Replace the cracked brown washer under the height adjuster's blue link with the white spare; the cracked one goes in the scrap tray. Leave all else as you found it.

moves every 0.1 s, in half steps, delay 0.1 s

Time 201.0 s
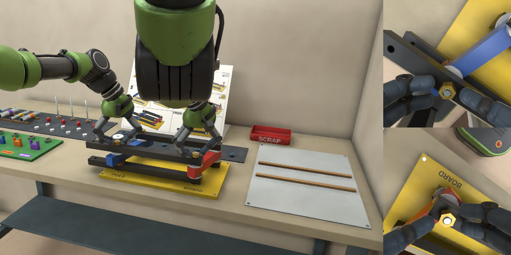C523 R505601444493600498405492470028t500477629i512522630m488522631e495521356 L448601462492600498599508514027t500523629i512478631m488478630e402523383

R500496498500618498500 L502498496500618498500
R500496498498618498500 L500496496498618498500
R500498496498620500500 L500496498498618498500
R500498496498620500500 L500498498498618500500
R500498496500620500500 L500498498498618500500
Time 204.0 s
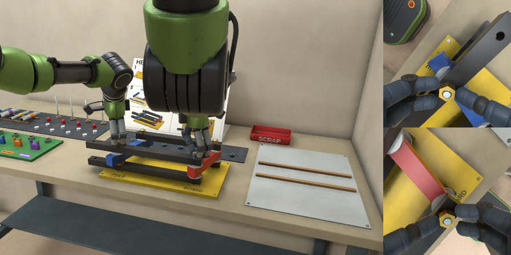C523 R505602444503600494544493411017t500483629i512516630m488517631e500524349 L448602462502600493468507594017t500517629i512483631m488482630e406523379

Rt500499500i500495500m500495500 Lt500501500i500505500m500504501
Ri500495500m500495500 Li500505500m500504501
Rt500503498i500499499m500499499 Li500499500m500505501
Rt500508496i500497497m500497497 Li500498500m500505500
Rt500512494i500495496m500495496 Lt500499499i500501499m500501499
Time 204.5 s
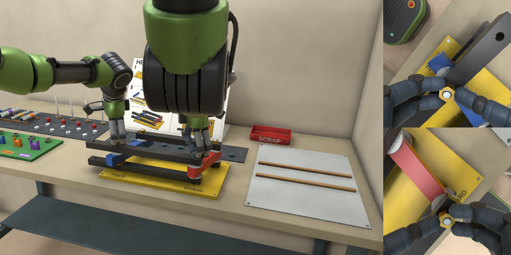C523 R505602444503600494544493411010t500484630i512511631m488511631e500524348 L448602461502600493468507594011t500517630i512489631m488488631e406523379

Ri500494496m500493496 Lt500495497i500505498m500502497
Lt500493496i500506497m500503497
Ri500493497 Lt500495497i500504498m500503498
L500498498t500495497i500504498m500504498
Lt500494497i500505498m500505498
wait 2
R500498498500488500500 L500498498500488500500
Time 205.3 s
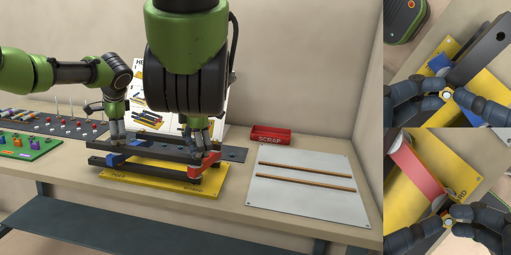C523 R505602444503600494544493411008t500487629i512511630m488512630e500524349 L448602462502600493468507594008t500515628i512490630m488489630e406523379

R500498498500472500500 L500498500500472500500
R500498498500444500500 L500498500500444500500
R500498498500418500500 L500498500500418500500
R500498498500400500500 L500498498500400500500
R500498498500392502500 L498498498500392500500i500505497
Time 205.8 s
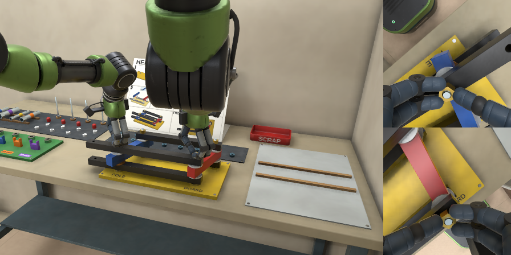C523 R505602444505600494566492425008t500487629i512511630m488511630e501523351 L448602462504600494445508583008t500515628i512490630m488489630e408522382

R498498498500388502500 L498498498500390502500t500493497i500506497m500506497
R498498498500388502500 L498498498500388502500t500492496i500507497
R498498498500388502500 L498498498500388502500t500491495i500507496m500507496
R498498498500388502500 L498498498500388502500i500508496
R498498498498388502500 L498498498500388502500
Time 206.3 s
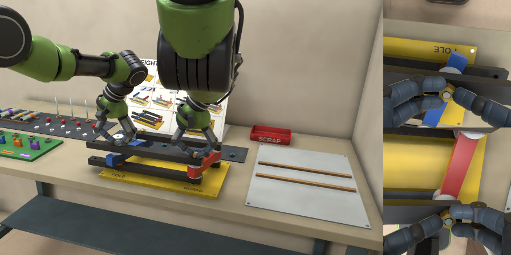C523 R505602444508600500599492493008t500487629i512511630m488511630e503519362 L448602462508600499402508520007t500514628i512490630m488490630e414517391

R498498498498388502500 L498498498498388502500
R498498498498388502500 L498496498498388502500
R498498498498388502500 L498496498498388502500
R498498498498388500500 L498496498498388502500
R498498498498388500500 L498498498498388500500t500493497m500506497
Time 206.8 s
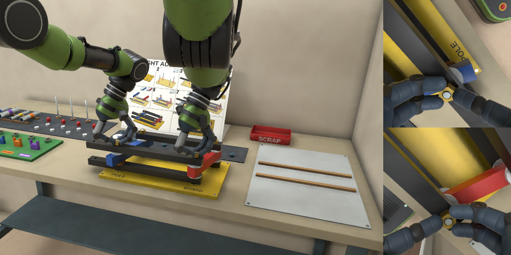C523 R505602444506600505574492566008t500487629i512511630m488511630e503513373 L448602462506600504417508444007t500514628i512490630m488490630e418511401

R498498496498388500500 L498498498500390500500t500492496m500507496
R498498496498388500500 L496498498500390500500
R498498496498388500500 L498498498498388500500i500507496m500506497
R500498498498390500500 L498498498498388500500t500493497
R500498498498390500500 L498498496498388500500t500492496
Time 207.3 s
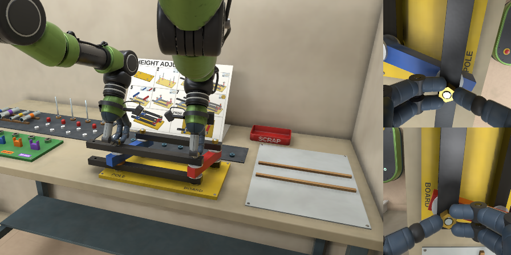C523 R505602444500600508505492600008t500487629i512511630m488511630e500510378 L448602462501600508482508402007t500515628i512490630m488490630e415511404

R500498498498388500500 L498498496500388500500i500508496m500507497
R498498496498388498500 L498498496500388500500t500493497i500507496m500506497
R498498496500388498500 L498498498500388498500t500492496
R498498496500388498500 L500498496500388498500i500508495m500507496
R500498498500388498500 L500498496500388498500
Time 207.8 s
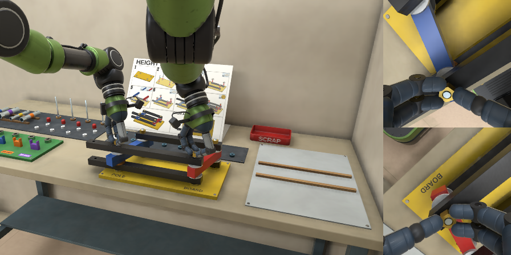C523 R505602444495600505432493573008t500487629i512511630m488511630e496513374 L448602462495600506557508418007t500515629i512490630m488490630e408516398

R500498498500388498500 L500498498500388498500
R500498498500388498500 L500498498500388498500
R500498498500388500500 L500498498500388498500
R500498498500388498500 L500498496500390498500
R500498498500388498500 L500498498500390498500
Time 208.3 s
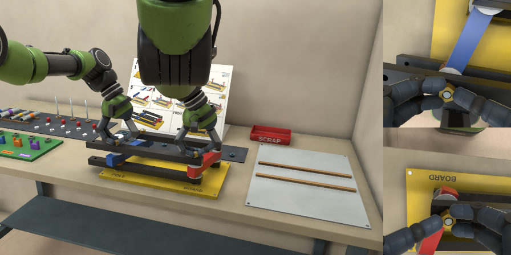C523 R505602444492600500400493503008t500487629i512511630m488511630e495519362 L448602462492600501598508484007t500515629i512490630m488490630e403521387

R500498498502388498500 L500498498500388500500
R500498498502388500500 L500498498502388500500
R500498498502392500500 L502498498502392498500
R500498498502412498500 L502496498502412498500
R500498498502438498500t500507497i500495497m500495498 L502496498502438498500t500494497i500506496m500505497
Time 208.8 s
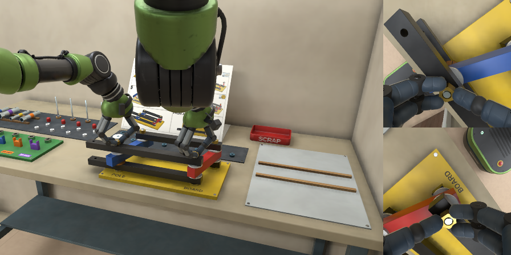C523 R505602444494600494428492431008t500487629i512511630m488511630e496523351 L447602462494600495580508559007t500515629i512490630m488490630e401524378

R500496498t500502499i500498499m500498499 Lt500498499i500502499m500502499
R500494498502490500500t500499500i500501500m500501500 L500494498502490500500t500501500i500499500m500499500
Rt500498500i500502500m500502500 Lt500502500i500498500m500498500
Rt500497500i500503500m500504500 Lt500503500i500497500m500497500
R498498496500502500500t500496500i500504500m500505500 Lt500504500i500496500m500496500
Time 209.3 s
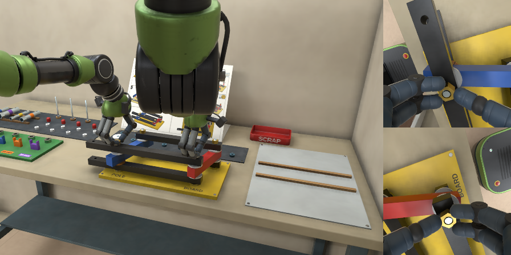C523 R505601444497600494449493415011t500485629i512512631m488513631e497524348 L448601462496600495563507578010t500516629i512489631m488488631e401524376

Rt500492500i500509500m500508500 Lt500507500i500489499m500489499
Rt500494500 Lt500505500i500491500m500491500
Lm500494500
Rm500502500
R500498498500508500500 L500498498500508500500
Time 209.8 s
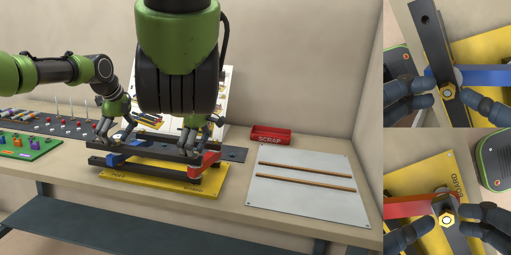C523 R505601444497600494448493415027t500477629i512521631m488521631e497524348 L448601462495600495563507577027t500523629i512479630m488478631e401524376

R500496498500520500500 L500498498500520500500
R500496498500546500500 L500498498500546500500
R500498500500578500500 L500498500500578500500
R502498500500604500500 L500498500500604500500
R502498500500618498500 L502496500500618498500
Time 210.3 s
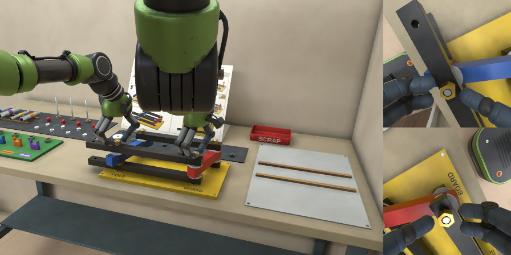C523 R505601444495600494431492428028t500477629i512522631m488522631e496523350 L448601461494600495578508562028t500523629i512478630m488478631e401524377

R502498500500624498500 L502498500500624498500
R502498498500626498500 L502496500500626498500
R502496498500626498500 L502498498498628498500
R500496496500626498500 L502496498498626498500
R500498498498624498500 L500496498498626498500
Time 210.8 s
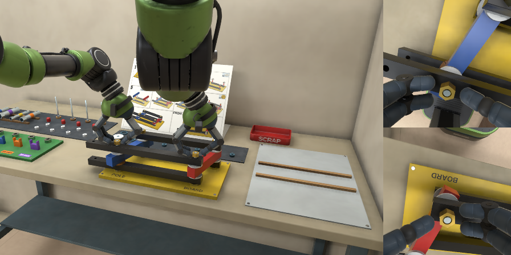C523 R505601444492600501400492506028t500477629i512522631m488522631e495519362 L448601462492600502598508481028t500523629i512478630m488478631e403521387

R500498496498624500500 L500498496498626498500
R500498498498626500500 L500498496498626500500
R500496496498626500500 L500498496498626500500
R500496496498626500500 L500496498498626500500
R502498496500624500500 L500496496498626500500
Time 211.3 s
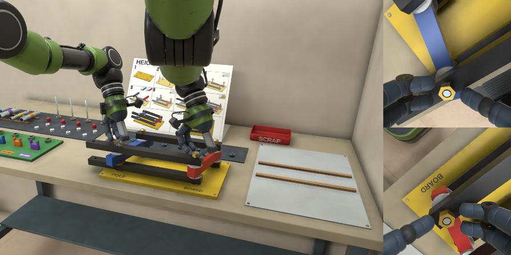C523 R505601444496600506443493582028t500477629i512522631m488522631e497513374 L448601462497600507546507411028t500523629i512478630m488478631e409515398

R500498496500624500500 L500496496500626500500
R500498496500626500500 L498498496500626502500
R498498496500626502500 L498498496500626502500
R500498496500626502500 L498498498500626502500
R500498496500626502500 L500496498500626502500
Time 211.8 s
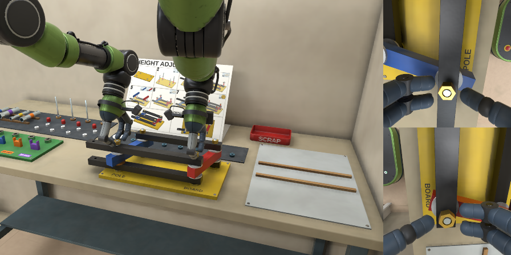C523 R505601444503600507527492596028t500477629i512522631m488522631e501511377 L448601462503600507459508409028t500523629i512478630m488478631e416511403

R500498498500626502500 L498498496500626502500
R498498498500626502500 L498498498500626502500
R498498498500626502500 L498498496500626502500
R498498496500626502500 L498498498500626502500
R498498496500626500500 L498498498500626502500
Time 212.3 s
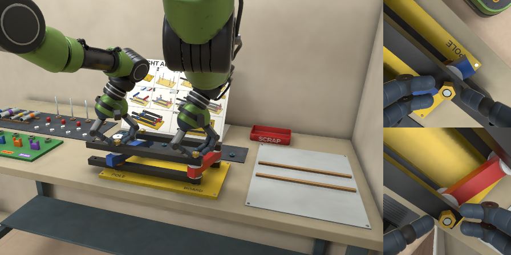C523 R505601445507600503592492539028t500477629i512522631m488522631e504515369 L448601462507600502403508475028t500523629i512478630m488478631e417514397

R498498498502624500500 L498498498500626500500
R498498498502624500500 L498500498502626500500
R500498498502626500500 L498500496502626500500
R498500496502626500500 L498500496502626500500
R498500498502612500500 L500500498502612500500
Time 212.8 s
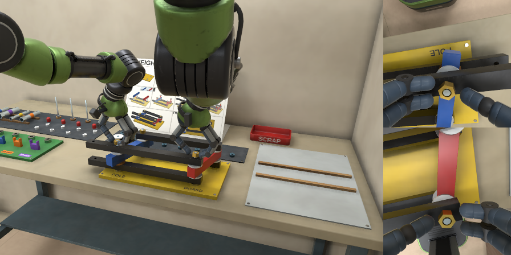C523 R506601444507600496588492452028t500477629i512522631m488522631e502521356 L448602462506600495420508560028t500523629i512478630m488478631e411520386

R498500498504586500500 L498498498502586500500
R498498500504554500500t500505500i500495500m500495500 L498498500502556500500t500496500i500505500m500505500
R498500498502528500500
Rt500505500i500495500m500495500 Lt500496500i500505500m500505500
Rt500505500i500495500m500495500 Lt500496500i500505500m500505500
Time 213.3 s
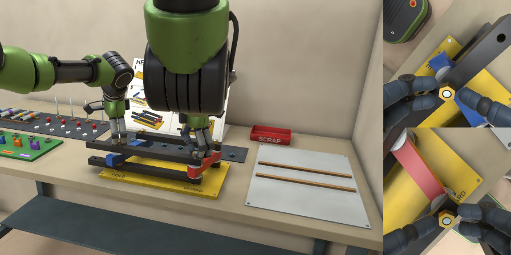C523 R505601444503600494548493412021t500480629i512519631m488518631e500524349 L448602462502600493466507594022t500520629i512481630m488481631e406523379

Rt500505500i500495500m500495500 Lt500496500i500505500m500505500
Rt500505500i500495500m500495500 Lt500496500i500505500m500505500
Rt500499500i500495500m500495500 Lt500496500i500505500m500505500
Ri500495500m500499500 Lt500500501i500502500m500505500
Rt500503498i500499499m500499499 Lm500501500
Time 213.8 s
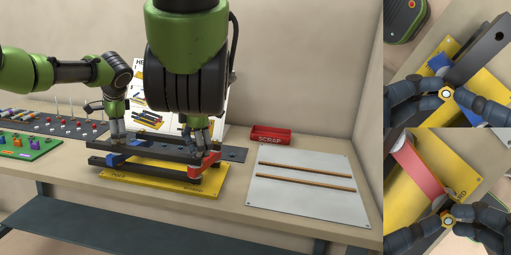C523 R505601444504600494546493412011t500485630i512512631m488512631e500524349 L448602462502600493467507594010t500515629i512488631m488488631e406523379

R500498498t500508496i500498498m500497498 Lt500496497i500503498m500502498
Rt500512494i500496497m500494497 Lt500491495i500505497m500504497
Rt500508496i500496498m500495498 Lt500492495
R500498498500494500500i500496498m500494497 L500498498500494500500i500505498m500505498
R500498498500482500500t500507496i500495497 L500498498502484500500t500494497
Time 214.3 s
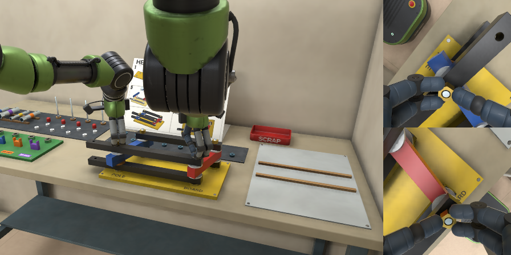C523 R505602444504600494547493412008t500487629i512511630m488512631e500524349 L448602462502600493467507594008t500514629i512489630m488489630e406523379

R500498498500460500500 L500498498502460500500
R500498498500430500500t500508496 L500498498500430500500m500505497
R500498498500408500500 L500498498500408500500
R500498498500394502500t500509495i500494497m500493496 L500498498500396500500
R500498498500390502500 L500498498500390502500t500493496i500506497m500506497
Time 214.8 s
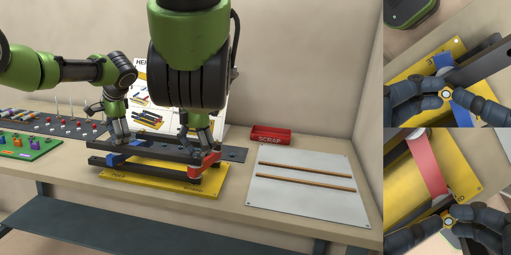C523 R505602444506600494573492432008t500487629i512511630m488512631e501523352 L448602462505600494438508578008t500514629i512489630m488489630e409521382

R498498498500388502500 L500498498500388502500t500492496
R498498498500388502500 L500498498500388502500t500491495i500507496m500507496
R498498498500388502500 L498498498500388502500
R498498498498388502500 L498498498500388502500
R498498498498388502500 L498498498500388502500
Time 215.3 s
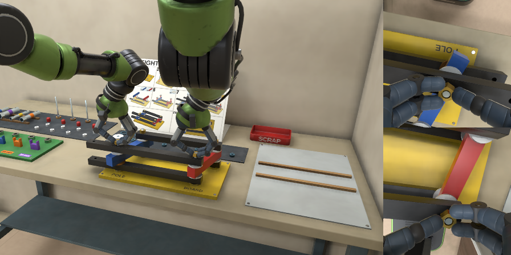C523 R505602444508600501600492503008t500487629i512511630m488512630e503518363 L448602462508600499401508512007t500514628i512489630m488489630e415516392

R498496498498388502500 L498498498498388500500
R498496498498388502500 L498498498498388500500
R500498498498388502500 L498498498498388500500
R500498498498388500500 L498498498498388502500
R498498498498388500500 L498498498498388502500
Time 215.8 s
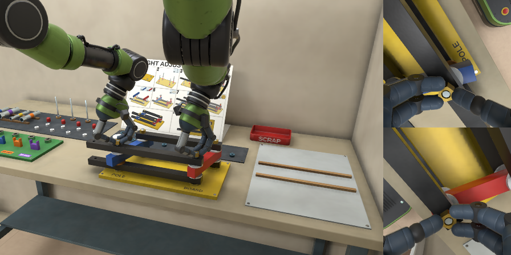C523 R506601444505600506567492574008t500487629i512511630m488512630e503512374 L448602462506600505422508437007t500514628i512489630m488489630e417511401

R498496496498390500500 L498498498498388500500
R498496498498390500500 L498498498500388500500
R498498496498388500500 L498498498500388500500
R498498498498388500500 L498498496498388500500
R498498496498388500500 L498498496498388498500
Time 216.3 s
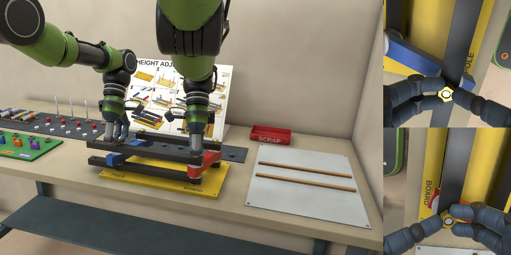C523 R505601445500600508495492600008t500487629i512511630m488512630e500510378 L448602462500600508490508401007t500514628i512489630m488489630e414511403

R498498496498388500500 L498498496498390498500
R500498496500388498500 L498498496500390500500
R500498498500388498500 L500498496500388500500
R500498498500388498500 L500498496500388500500
R498498498500388498500i500493496 L500498498500388498500
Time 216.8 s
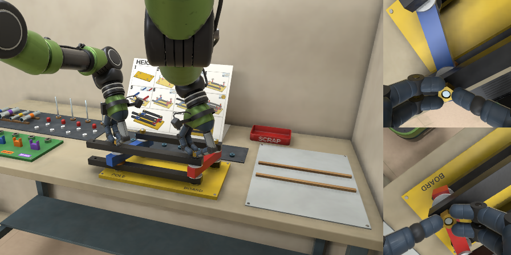C523 R505601444494600505425493566008t500487629i512511630m488512630e496514372 L448602462495600506564508423007t500514628i512489630m488489630e408516397

R498498498500388498500 L500498498500388498500
R500498498500388500500 L500498498500388498500
R500498498500388500500 L500498498500388498500
R500498498500388500500 L500498498502388498500
R500498496502388498500 L500498498502388498500
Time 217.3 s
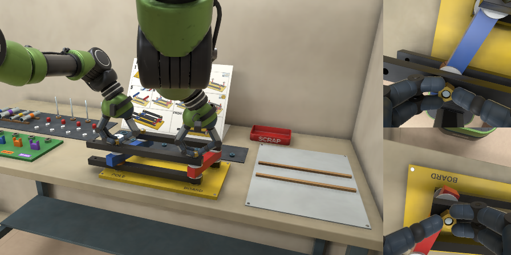C523 R505601444492600499400492500008t500487629i512511630m488512630e495520361 L448602462492600501598508485007t500514628i512489630m488489630e403521386

R500498496502388498500 L500498498502388498500
R500498496502388498500 L500498498502390498500
R500498498502402500500 L500498496502402498500
R500496498502424500500 L500498496502424498500
R500496498502454500500t500504498i500496498m500496498 L502496496502452498500t500496498i500504498m500504498
